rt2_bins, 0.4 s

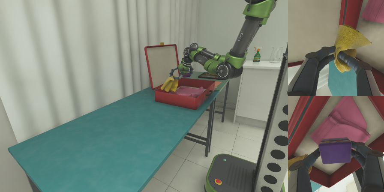R 573 -217 188, 0 0 -100, -69 -72 0, 64, tips 0 -42 145, 12 40 147, -12 39 146. L 608 -7 208, 82 1 -58, -58 0 -82, 3, tips 0 13 143, 12 -7 146, -12 -6 146. Base. Camera 60 1122 473, 57 -76 -33, -81 -59 -4

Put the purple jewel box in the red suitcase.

0 128 128 128 128 128 128 155 128 128 128 128 128 128 128 128 128 151 124 99 128 128 128 255 128 128 128 128 128 128 128 128 128 128 128 128
